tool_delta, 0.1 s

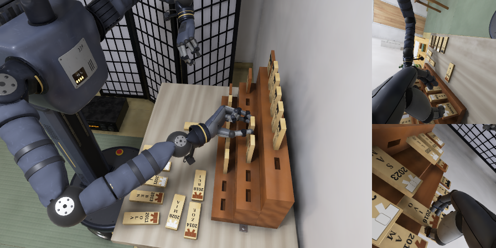R 159 591 498, 99 1 -14, 14 1 99, 30, tips 15 24 124, 23 69 125, 6 69 125, -10 42 56, -22 42 51. L 5 588 847, 48 84 -24, 45 0 89, 44, tips 15 -17 124, 24 -76 125, 7 -76 125, -9 -40 66, -21 -39 59. Base. Camera 1585, -4 76 65, 100 5 0

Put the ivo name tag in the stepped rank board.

R506500501500500500485t503531489i499484495m500484494r500499500l500500500 Lt500500500i500500500m500500500r500500499l500500500 B500500500
